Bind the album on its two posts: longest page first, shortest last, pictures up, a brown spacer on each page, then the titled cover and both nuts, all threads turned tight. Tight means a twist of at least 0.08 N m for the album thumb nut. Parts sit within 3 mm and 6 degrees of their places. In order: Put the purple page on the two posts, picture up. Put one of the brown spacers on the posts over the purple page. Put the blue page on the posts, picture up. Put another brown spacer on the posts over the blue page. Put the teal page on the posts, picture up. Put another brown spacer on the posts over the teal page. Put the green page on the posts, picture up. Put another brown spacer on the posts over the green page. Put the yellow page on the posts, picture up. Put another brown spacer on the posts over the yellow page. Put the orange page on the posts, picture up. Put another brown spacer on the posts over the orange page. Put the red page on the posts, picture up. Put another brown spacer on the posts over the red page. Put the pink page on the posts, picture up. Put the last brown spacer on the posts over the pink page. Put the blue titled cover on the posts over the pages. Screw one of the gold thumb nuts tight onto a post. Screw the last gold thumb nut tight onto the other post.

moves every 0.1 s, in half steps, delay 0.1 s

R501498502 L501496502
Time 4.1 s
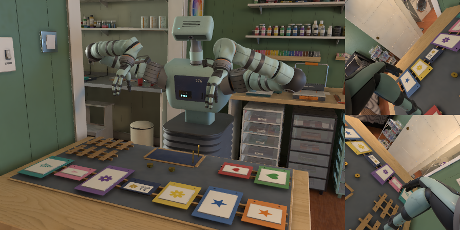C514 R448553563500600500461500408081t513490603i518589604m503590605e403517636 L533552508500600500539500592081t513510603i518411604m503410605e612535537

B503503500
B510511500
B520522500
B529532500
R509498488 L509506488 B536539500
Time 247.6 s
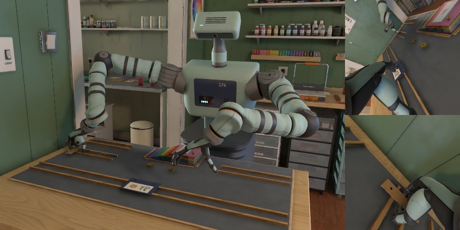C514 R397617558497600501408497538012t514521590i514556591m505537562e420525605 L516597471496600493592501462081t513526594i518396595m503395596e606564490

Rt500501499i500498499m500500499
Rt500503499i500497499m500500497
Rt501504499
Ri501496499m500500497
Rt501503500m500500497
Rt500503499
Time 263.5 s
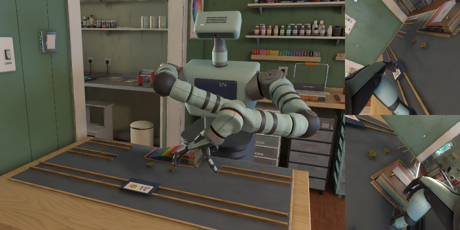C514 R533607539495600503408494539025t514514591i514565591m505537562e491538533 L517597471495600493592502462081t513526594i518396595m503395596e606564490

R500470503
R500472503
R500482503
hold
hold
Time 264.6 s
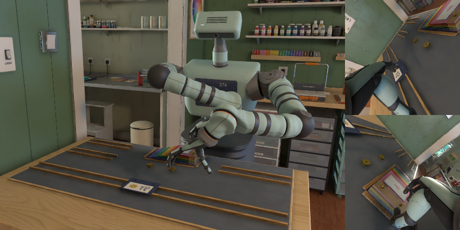C514 R523599539495600503408495539025t514514591i514565591m505537562e479530535 L508599472495600493592502462081t513526594i518396595m503395596e595565491

R396488509e403480531 L399520517
R393494509e405478540 L398520515
R393496509e411474548 L401518515
R393496509e416476554 L417524516
R393494509 L437524513
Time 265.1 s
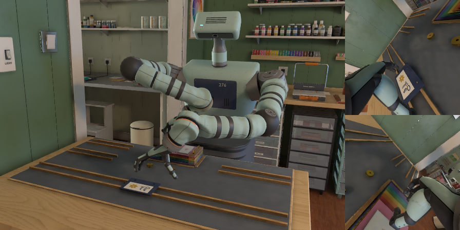C514 R495597541496600503408495539025t514514591i514565591m505537562e453524547 L481606476495600493592502461081t513526594i518396595m503395596e568564498

R395494507 L463520508
R395492507 L485514504
R396488506 L497504502
R395488505
R394488506 L504496502
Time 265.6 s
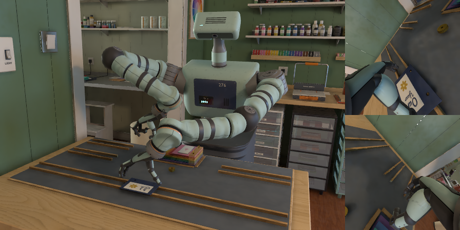C514 R466596542496600503408495539025t514514591i514565591m505537562e435516568 L473611477495600493592502462081t513526594i518396595m503395596e561564503

R398488508
R411494505
R428500505
R456506501
R480508500
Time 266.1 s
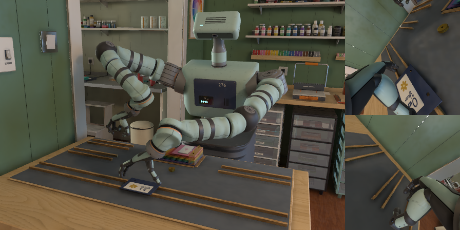C514 R442595544496600503408495539025t514514591i514565591m505537562e428514583 L473611477495600493592502462081t513526594i518396595m503395596e561564503

hold
hold
hold
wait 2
L504496502
R506496501
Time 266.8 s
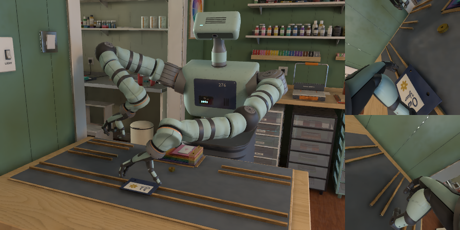C514 R440596544495600503408495539025t514514591i514565591m505537562e428514584 L473611477495600493592502462081t513526594i518396595m503395596e561564503

hold
hold
hold
L504500502
L504506502
L504514502
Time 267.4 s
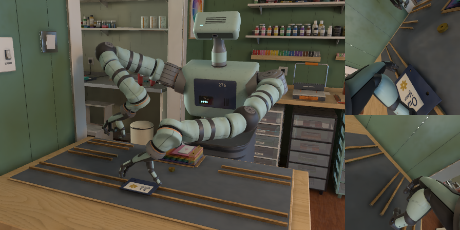C514 R441596544495600503408495539025t514514591i514565591m505537562e428514583 L473612477495600493592502462081t513526594i518396595m503395596e561564503

L507520502
L505518504
L504510502
L504502502
hold
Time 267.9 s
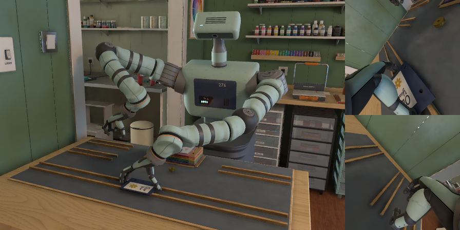C514 R441596544495600503408495539025t514514591i514565591m505537562e428514583 L474616477495600493592502462081t513526594i518396595m503395596e560566504

hold
Lt500497502i500501501m500503502
Lt500495504i500504503m500505504
Lm500505503
Li500504503m500505503
Lt500501499i500499500m500501500
Lt500499499i500501500m500501500
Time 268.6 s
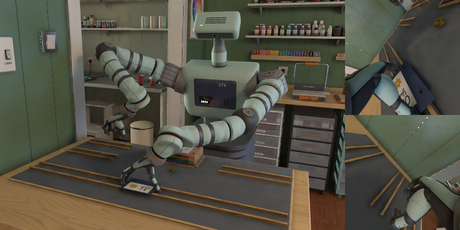C514 R441596544495600503408495539025t514514591i514565591m505537562e428514583 L474616477495600493592502462081t513523597i518399597m503400599e560566504

Lt500499500
Lt500497501i500503501m500503501
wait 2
L504494502
L504492502
L502490503
L502488503
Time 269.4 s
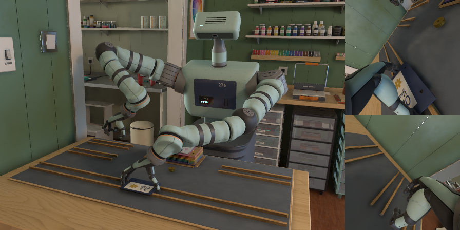C514 R441596544495600503408495539025t514514591i514565591m505537562e428514583 L474616477495600493592502462081t513521597i518400597m504401599e560566504

L505488504
L505486504
L504484502
L504484502
L502484503
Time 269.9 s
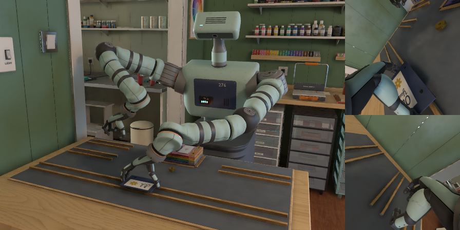C514 R441596544495600503408495539025t514514591i514565591m505537562e428514583 L474613477495600493592502462081t513521597i518400597m504401599e561565503

L504478505500502500500
L507470510500504500500
L512462516498508501500
L517458522500514500500t499500500i500502502
L522460529500520500500
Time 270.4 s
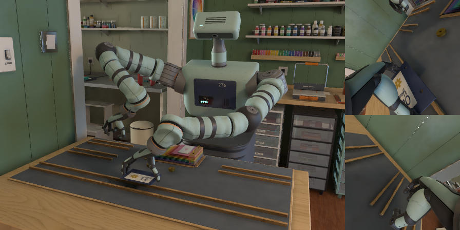C514 R440596544495600503408495539025t514514591i514565591m505537562e428514583 L475606479494600492590502457081t513521597i518400597m504401599e564563500

L524462537500526500500
L527468542500528500500
L528476544502530499500
L530484543502530499500
L527490542500530500500
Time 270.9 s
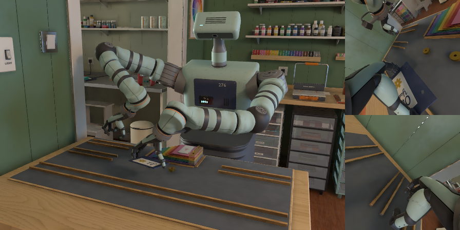C514 R441596544495600503408495539025t514514591i514565591m505537562e428514583 L481598489493600494577501436081t513521597i518400598m503401599e570564497

L527494542500528500500
L528498544502528499500
L528498544502530499500e508502497
L528498544502530499500
L527498542502530499500
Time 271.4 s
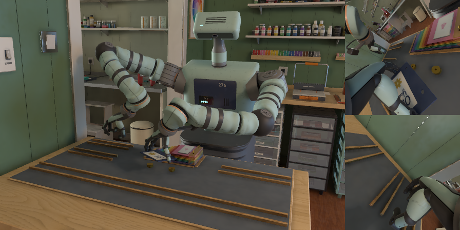C514 R441596544495600503408495539025t514514591i514565591m505537562e428514583 L488598500492600495559501419081t513521597i518400598m503401599e573565496

L527496542502530499500
L528496544500530500500
L528498544500528500500
L527498542502528499500
L527498542502530499500
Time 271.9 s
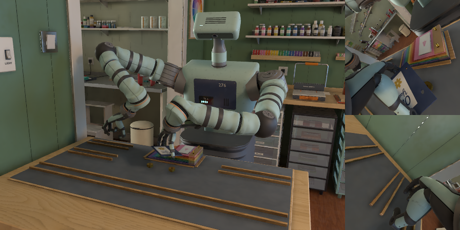C514 R441596544495600503408495539025t514514591i514565591m505537562e428514583 L495598512491600497532500405081t513521597i518400598m503401599e575567496

L527498542502530499500
L527496542502530499500
L527496542500528500500
L527498542500528500500
L527500542502530499500t499500500i500501500m500503501
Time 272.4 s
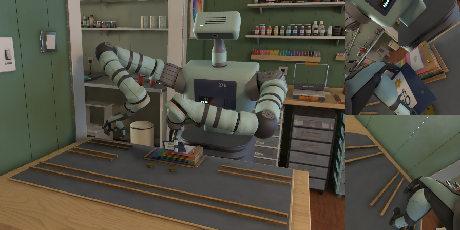C514 R441596544495600503408495539025t514514591i514565591m505537562e428514583 L502598524491600500505501400081t513521597i518400598m503401599e575567496

L527500542502530499500
L527500542500528500500
L527502542500528500500
L526506541500528500500
L525508539502526499500
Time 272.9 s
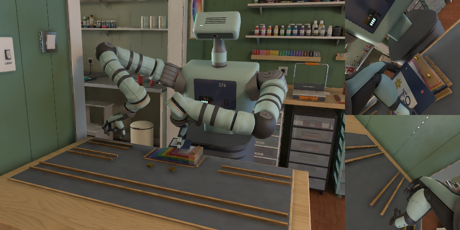C514 R441596544495600503408495539025t514514591i514565591m505537562e428514583 L509599535492600503477501403081t513521597i518400598m503401600e573568497

L522510531502522499500
L515508523500516500500
L510508513500510500500
L506506508
hold
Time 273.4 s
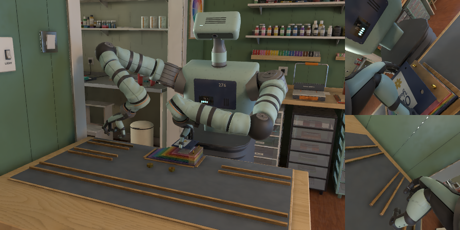C514 R441596544495600503408495539025t514514591i514565591m505537562e428515583 L513602542493600504462501408081t513521597i518400598m503401600e572570498

hold
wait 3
L502498499
hold
hold
hold
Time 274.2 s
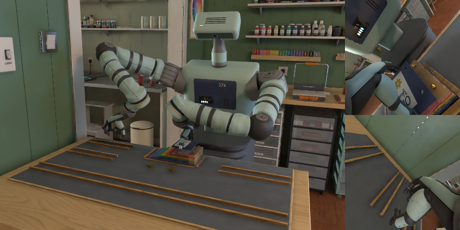C514 R441596544495600503408495539025t514514591i514565591m505537562e428515583 L513602542493600505462502408081t513521597i518400598m503401600e572570498

L510498500499500498500
L519498495499500496500
L521498491498500494500
L520500493498500494500
L513502497
L506504501
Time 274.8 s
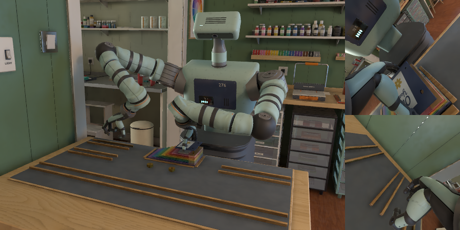C514 R441596544495600503408495539025t514514591i514565591m505537562e428515583 L517603540497600503462502408081t512521597i518400598m503401600e575569497

L503508500
L503508500
L501508502
L501508502
L503506500
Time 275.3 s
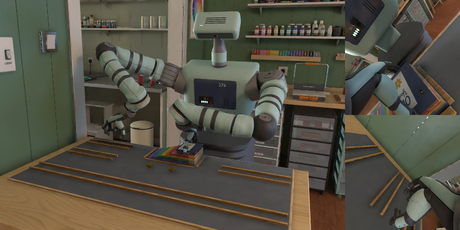C514 R441596544495600503408495539025t514514591i514565591m505537562e428515583 L517606540497600504462502408081t512521597i518400598m503401600e575570497

L503502500
L503500500
hold
hold
L502498503
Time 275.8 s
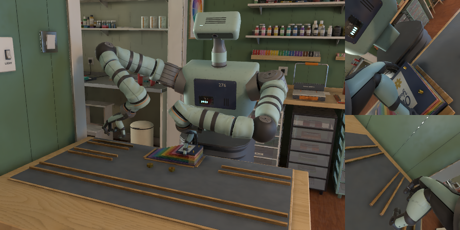C514 R441596544495600503408495539025t514514591i514565591m505537562e428515583 L517607540497600503462502408081t512521597i518400598m503401600e575571498

hold
Lt500499501
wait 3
Lm500501501
Lt500500499i500499500m500499500
Lt498501499i500499499m500499499
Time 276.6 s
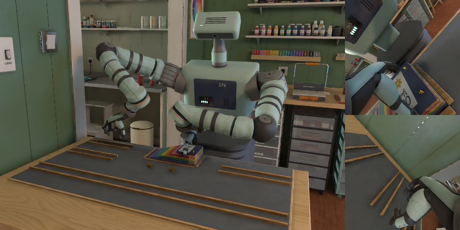C514 R441596544495600503408495539025t514514591i514565591m505537562e428515583 L517607540497600503462502408081t513522597i518400598m503401600e575571498

Lt500502498i500498498m500498498
Lt500503498i500498498m500498498
Lt501503498i500497498m500497497
Lm500497498
hold
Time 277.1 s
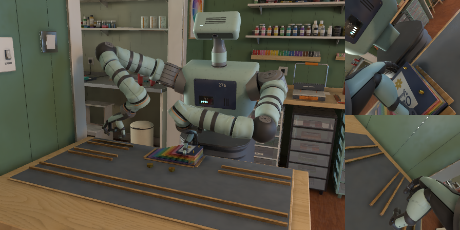C514 R441596544495600503408495539025t514514591i514565591m505537562e428515583 L517607540497600503462502408081t513525595i518397595m503397597e575571498

hold
hold
L503492500
L503484500
L503472500
L501462502
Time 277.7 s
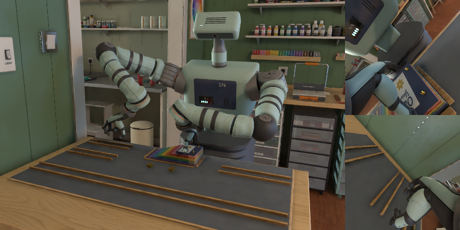C514 R441596544495600503408495539025t514514591i514565591m505537562e428515583 L517604540497600503462502408081t513525594i518396595m503396596e575569497

L501462502
L503470500
L503480500e497494500
L503490500
hold
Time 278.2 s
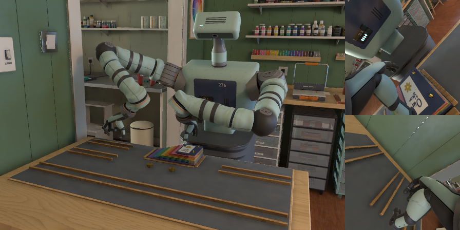C514 R441596544495600503408495539025t514514591i514565591m505537562e428514583 L517598540497600503462502408081t513525594i518396595m503396596e574565496

hold
Ri499500501
Rt500499503i499503505m500500504
Rt500493510i501510511m499504519
Rt502484513i502519512m499524537
Rt502479509i506519508m500545537
Rt500484504i505512502m501544523
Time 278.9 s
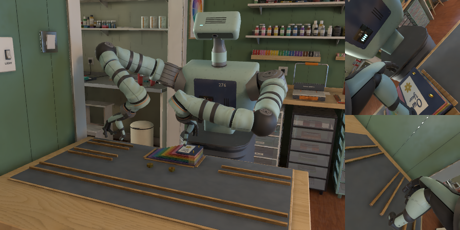C514 R441596544495600503408495539049t515503603i514581604m504548592e428514583 L517598540497600503462502408081t513525594i518396595m503396596e574565496

Rt498492500i505504500m501532506
Rt498496499i502501500m501515500
hold
R504496499500498500500t499503501i500498501m500497500
R514500495500494500500t499509501i500492501m500490500 L514496495
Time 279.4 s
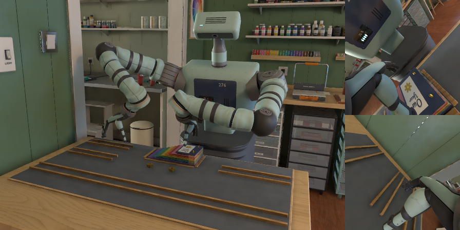C514 R441596544495600503408495539081t513490603i520589604m505589606e428514583 L517598540497600503462502408081t513525594i518396595m503396596e574565496

R527502487500490500500t500512501i500488501m500489500 L529494488
R551506471500482497500t500512500i500489500m500489500 L550492477
R570512459499474496500t500510500i500490500m500489500 L570490464
R582516452498468497500t500511500i500490500m500488500 L584488456
R590516449498466497500t500502500i501500500m500499500 L590488454
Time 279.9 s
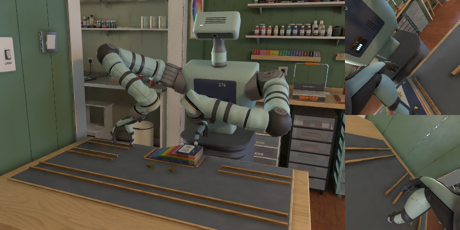C514 R455600535497600502402497519051t513507605i520571606m505570606e434516570 L532596532496600503462502408081t513525594i518396595m503396596e590563491

R591516448499466496500t500506499i500499499m500499499 L593488454
R587518449499466496500t500501500i500498500m500497500e547526434 L592490455e595486495
R574522458499470496500t500504500i500496500m500495500 L576496462
R556522467498478497500t500503500i500495500m500496500 L557502472
R533518480499486498500t500501500i500499500m500499500 L535506483
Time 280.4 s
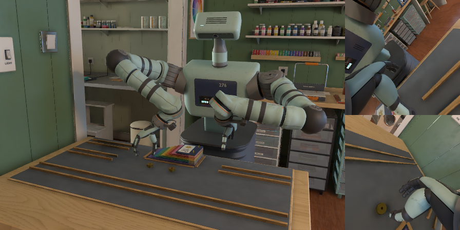C514 R476606522499600501400499491042t513512605i520568605m505566605e446522553 L553595521496600504462502408081t513525594i518396595m503396596e614559490

R515512493t500506499i500497499m500497499 L515508493
R504506499499498498500t500501500i500499500m500499500 L504504499
Rt500504500i500497500m500497500
Rt500499500i500499500m500501500
Rm500501500
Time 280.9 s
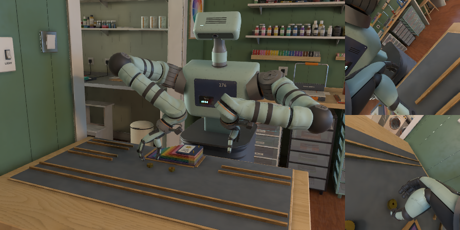C514 R478608521500600501401500488036t513516604i520565605m505563605e448524551 L555596519497600504462502408081t513525594i518396595m503396596e616560490

hold
hold
hold
R497498502 L498498504
hold
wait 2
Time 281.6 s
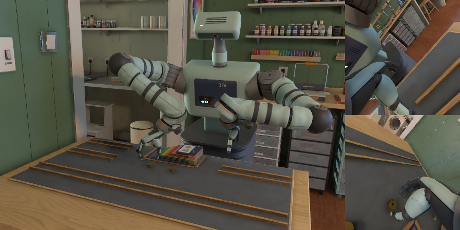C514 R478608521500600501401500488037t513514604i520564605m505565605e447524551 L555596520497600504462502408081t513525594i518396595m503396596e616560490

R501502502
R500508503
R500516503
R500522503
R500520503
R500514503
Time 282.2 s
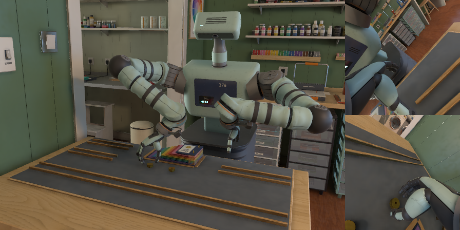C514 R478613521500600501401500488037t513514604i520564605m505565605e448527550 L555596520497600504462502408081t513525594i518396595m503396596e616560490

R501508502
hold
hold
hold
Rt500505500i500495500m500495500
Rt500511500i500490500m500489500
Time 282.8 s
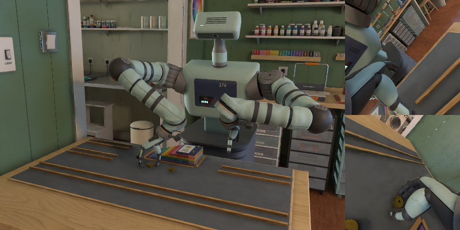C514 R478615521500600501401500488037t513515604i520564605m505565605e448528550 L555596520497600504462502408081t513525594i518396595m503396596e616560490

Rt500511500i500489500m500488500
Rt500502500i500499500m500499500
Rt500505499i500499500m500498499
Rt501510497i499497499m500497498
hold
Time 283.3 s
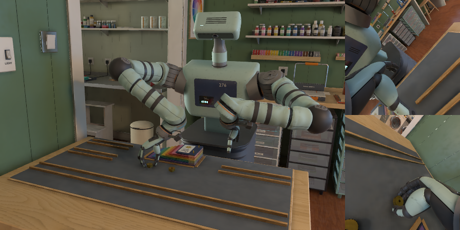C514 R478614521500600501401500488020t513524604i520557605m505556605e448528550 L555596520497600504462502408081t513525594i518396595m503396596e616560490

Rt500509498i499495499m500495498
hold
hold
Rt500505499i500496499m500497499
hold
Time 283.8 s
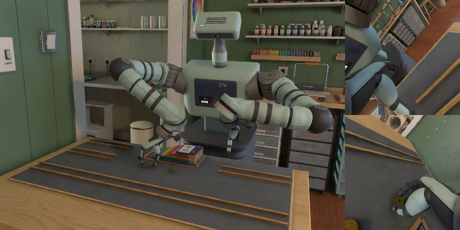C514 R478614521500600501401500488019t513524604i520556605m505556605e448528550 L555596520497600504462502408081t513525594i518396595m503396596e616560490

R500492503i500497499
R500482503
R500468500
R500452500
R500442503
